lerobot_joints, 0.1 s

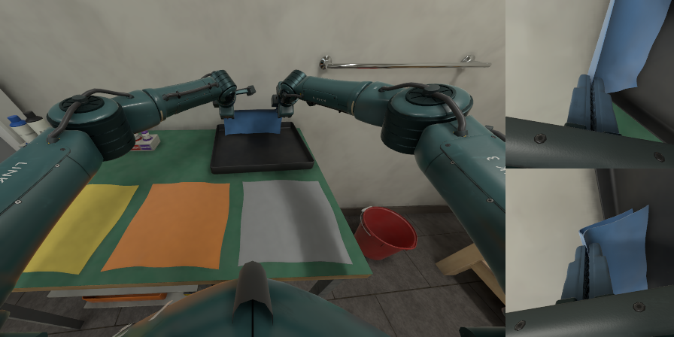R joints 100 8 -111 42 -101 42 -48, 783 -107 130, 77 5 -63, -63 -6 -77, 2. L joints 96 7 -99 45 60 -54 -35, 769 95 131, 77 6 -64, -64 -4 -77, 2. Torso joints 264. Base. Head 0 41. Camera 113 0 400, 75 0 -66, 0 -100 0
{"right_j1.pos": 99.7, "right_j2.pos": 8.3, "right_j3.pos": -111.0, "right_j4.pos": 42.2, "right_j5.pos": -101.4, "right_j6.pos": 41.8, "right_j7.pos": -47.6, "right_grip.pos": 2, "left_j1.pos": 95.9, "left_j2.pos": 7.3, "left_j3.pos": -98.7, "left_j4.pos": 45.3, "left_j5.pos": 60.2, "left_j6.pos": -53.9, "left_j7.pos": -34.7, "left_grip.pos": 2, "t1.pos": 264.1, "forward.pos": 0.0, "left.pos": 0.0, "turn_left.pos": 0.0, "pan.pos": 0.0, "tilt.pos": 41.4}

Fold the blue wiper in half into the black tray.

{"right_j1.pos": 100.1, "right_j2.pos": 10.2, "right_j3.pos": -111.9, "right_j4.pos": 46.4, "right_j5.pos": -102.4, "right_j6.pos": 42.7, "right_j7.pos": -44.5, "right_grip.pos": 1, "left_j1.pos": 95.8, "left_j2.pos": 9.1, "left_j3.pos": -99.7, "left_j4.pos": 49.5, "left_j5.pos": 60.0, "left_j6.pos": -55.3, "left_j7.pos": -32.0, "left_grip.pos": 2, "t1.pos": 264.0, "forward.pos": 0.0, "left.pos": 0.2, "turn_left.pos": 0.0, "pan.pos": 0.1, "tilt.pos": 41.4}
